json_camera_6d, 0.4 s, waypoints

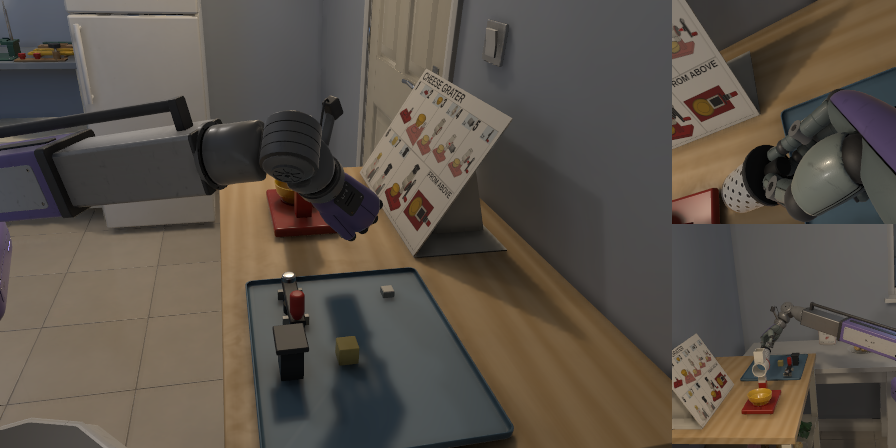R 18 -27 819, -16 8 98, 85 52 9, 8, tips 15 35 122, 23 59 122, 4 56 123, -8 29 64, -17 31 56. Base. Camera 509, 3 -89 -46
{"arm": {"position": [0.018, -0.027, 0.819], "rotation": [0.508, -0.848, 0.153, 0.847, 0.524, 0.094], "gripper": 0.008, "thumb": [0.015, 0.035, 0.122], "index": [0.023, 0.059, 0.122], "middle": [0.004, 0.056, 0.123], "ring": [-0.008, 0.029, 0.064], "little": [-0.017, 0.031, 0.056]}, "base": [0.000, 0.000, 0.000]}

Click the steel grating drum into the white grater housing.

{"arm": {"position": [-0.010, -0.044, 0.860], "rotation": [0.546, -0.832, -0.098, 0.819, 0.506, 0.269], "gripper": 0.000, "thumb": [0.014, 0.055, 0.114], "index": [0.022, 0.051, 0.120], "middle": [0.005, 0.044, 0.117], "ring": [-0.008, 0.029, 0.064], "little": [-0.016, 0.031, 0.058]}, "base": [0.000, 0.000, 0.000]}
